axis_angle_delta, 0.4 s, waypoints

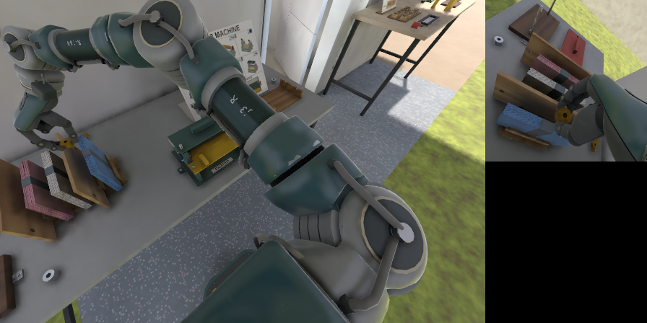R 641 136 187, 0 0 -100, 7 100 0, 18, tips 15 28 124, 24 61 125, 6 62 125, -10 42 56, -22 42 51. Base. Head -39 57. Camera 107 -45 547, 42 -35 -84, -63 -77 0

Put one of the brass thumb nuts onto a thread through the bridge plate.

position: -2.8 -10.8 2.9; rotation: 0.00 0.00 1.00 26.6; gripper: 0.4; thumb: 0.3 2.5 -0.9; index: -0.2 -1.2 -0.4; middle: 0.0 -1.2 -0.5; ring: 0.0 0.0 0.0; little: 0.1 -0.1 0.1
base: -0.1 0.0 0.0
